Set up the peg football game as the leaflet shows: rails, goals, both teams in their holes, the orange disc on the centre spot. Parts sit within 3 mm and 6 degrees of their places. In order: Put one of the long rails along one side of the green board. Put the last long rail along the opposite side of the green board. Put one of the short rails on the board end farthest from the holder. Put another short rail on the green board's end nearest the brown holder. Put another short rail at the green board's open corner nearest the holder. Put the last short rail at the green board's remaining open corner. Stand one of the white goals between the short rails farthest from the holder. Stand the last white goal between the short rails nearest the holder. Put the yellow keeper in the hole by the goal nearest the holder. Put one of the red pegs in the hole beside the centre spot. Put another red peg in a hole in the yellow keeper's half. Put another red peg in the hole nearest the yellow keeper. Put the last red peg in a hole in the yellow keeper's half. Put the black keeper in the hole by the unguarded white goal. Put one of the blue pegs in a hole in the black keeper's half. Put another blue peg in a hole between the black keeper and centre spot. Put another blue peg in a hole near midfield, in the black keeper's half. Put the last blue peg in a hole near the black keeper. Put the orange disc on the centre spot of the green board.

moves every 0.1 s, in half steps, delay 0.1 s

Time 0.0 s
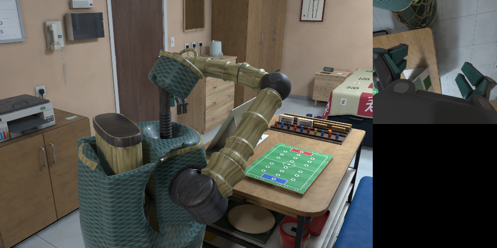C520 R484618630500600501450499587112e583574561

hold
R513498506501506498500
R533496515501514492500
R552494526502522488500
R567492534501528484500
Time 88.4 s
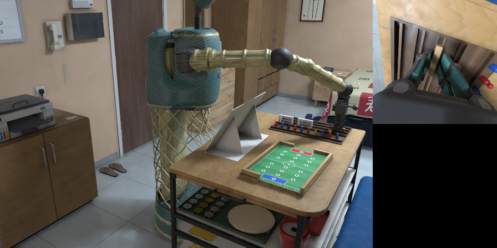C520 R727675717500600500442500419026e621568688

R499500502500500500500
R499500502500500500474
R500500500
hold
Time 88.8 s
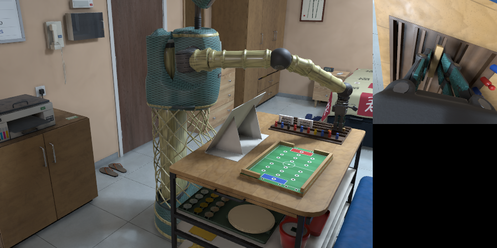C520 R727676717501600499443500418020e621568689

hold
R500498500
R500484500
R498466499
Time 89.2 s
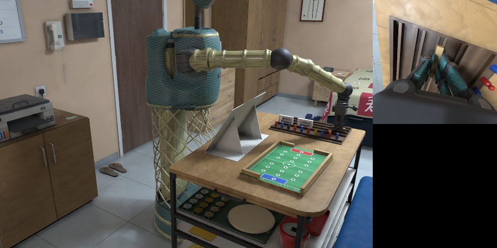C520 R727675717501600499443500418013e621567688

R488450485
R473448467
R457454441502502501500
R444466424e459446429
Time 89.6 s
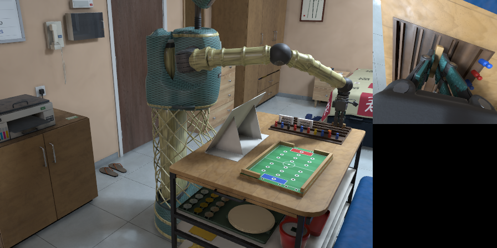C520 R723665713501600499442500418013e616557680

R437478413
R435484412
R433490411
R433492411
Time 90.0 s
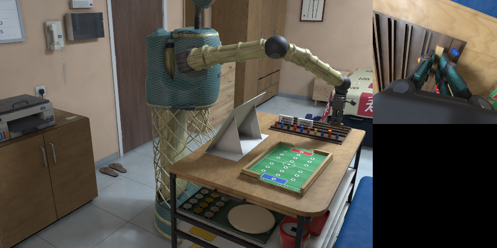C520 R710661694501600500442500419013e604548663

R433494411
R433496411499502502500
R435496412
R435500412
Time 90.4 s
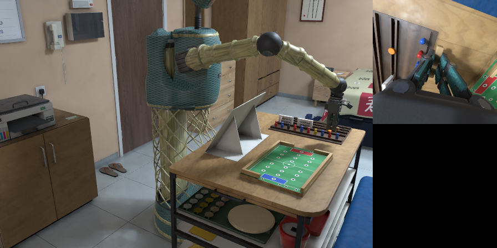C520 R696660675501600499441500419013e591543648

R435500412
R436500415
R435500412
R435500412
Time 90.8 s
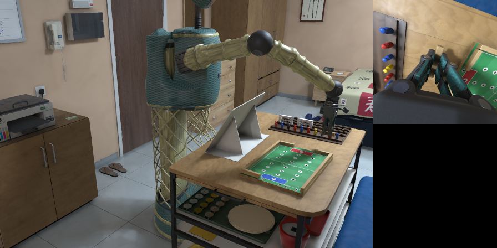C520 R682660656501600499441500419013e577541635

R435500412e435490456
R434502414499502502500e438494460
R436500415
R437500413
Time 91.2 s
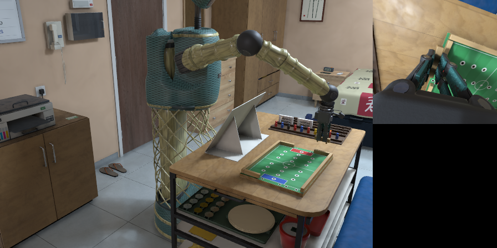C520 R668660636500600499441500419013e563540626

R434500414
R434500414
R435500412
R436500415
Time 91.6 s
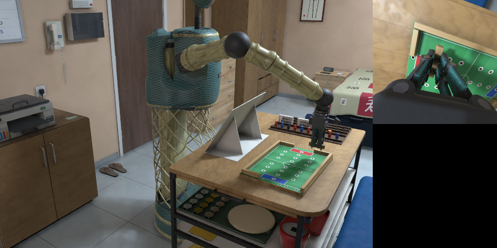C520 R654660617500600499441500420013e548542618

R436500415500502500500
R436500415
R438500417
R441500420
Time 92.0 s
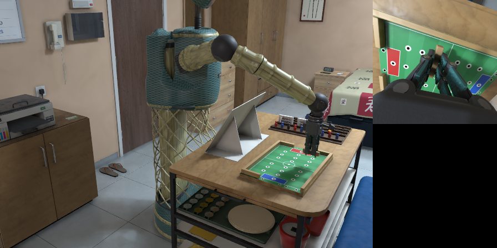C520 R640661598500600500440500420013e533545612

R444500424
R445502426
R448502429
R451504434
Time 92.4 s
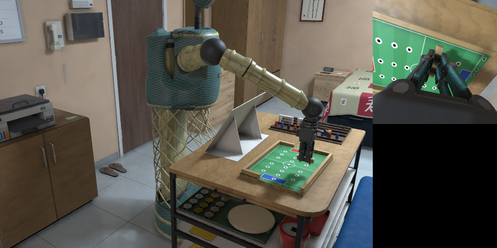C520 R627661581500600500440500420013e523548608

R456502438
R458504443
R461504448
R463506453
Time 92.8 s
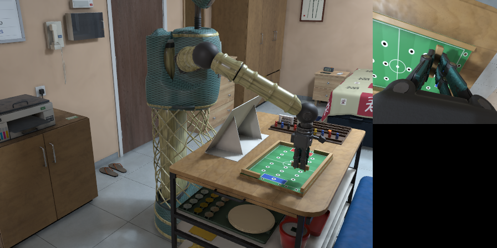C520 R618662568500600500440500420013e516551607

R467504455
R471506461
R474506466
R476508471
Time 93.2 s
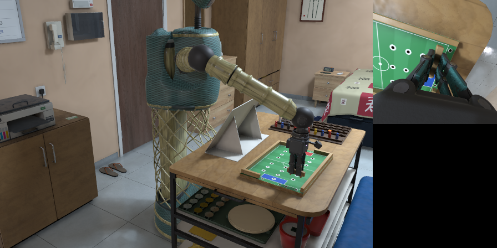C520 R610664558500600500440500420013e512554606

R479508474498502499500
R484510478
R488512485
R492514491
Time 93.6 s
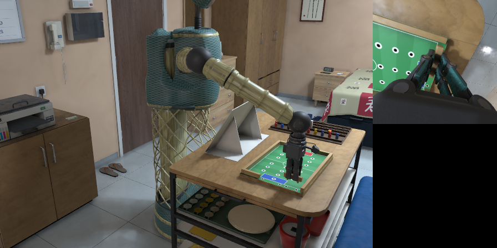C520 R606666552500600499439499421013e511556605

R497512497
R499508502
R501504504
hold
